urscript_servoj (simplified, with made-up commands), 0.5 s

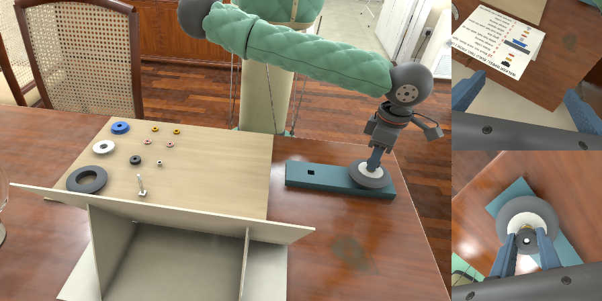R joints 78 4 -91 72 -101 84 8, 831 205 83, 0 0 -100, 86 -50 0, 27. L joints 94 31 -69 83 87 -86 53, 934 76 512, 30 -33 -90, 5 94 -33, 110. Torso joints 682. Camera 1414 -126 578, -77 -5 -64, -7 100 1
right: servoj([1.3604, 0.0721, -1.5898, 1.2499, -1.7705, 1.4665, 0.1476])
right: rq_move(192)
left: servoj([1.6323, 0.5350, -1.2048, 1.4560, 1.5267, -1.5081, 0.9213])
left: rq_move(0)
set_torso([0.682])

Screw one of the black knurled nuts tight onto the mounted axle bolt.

right: servoj([1.3242, 0.0696, -1.5337, 1.2456, -1.8234, 1.5071, 1.2446])
right: rq_move(208)
